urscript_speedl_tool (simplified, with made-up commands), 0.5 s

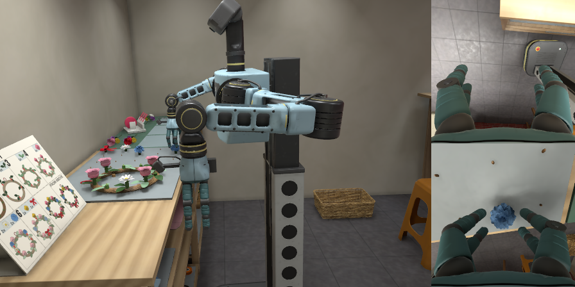R -229 450 1791, 0 100 0, 19 0 98, 54, tips 18 -35 131, 19 35 131, -19 35 131, -19 -36 131. L -59 354 765, 0 100 0, -5 0 100, 112, tips 19 66 131, 19 -66 131, -19 -66 131, -19 66 131. Base. Camera 513, -1 25 97, 100 5 0

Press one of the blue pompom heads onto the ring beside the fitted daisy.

right: speedl(in_tool([0.001, 0.000, 0.029, 0.00, 0.00, 0.00]), a=5)
right: rq_move(181)
right: set_thumb([0.000, 0.024, 0.000])
right: set_index([0.000, -0.024, 0.000])
right: set_middle([0.000, -0.024, 0.000])
right: set_ring([0.000, 0.024, 0.000])
left: speedl(in_tool([0.000, 0.000, 0.000, 0.00, 0.00, 0.00]), a=5)
left: rq_move(0)
left: set_thumb([0.000, 0.000, 0.000])
left: set_index([0.000, 0.000, 0.000])
left: set_middle([0.000, 0.000, 0.000])
left: set_ring([0.000, 0.000, 0.000])
set_base([0.000, 0.000, 0.000])
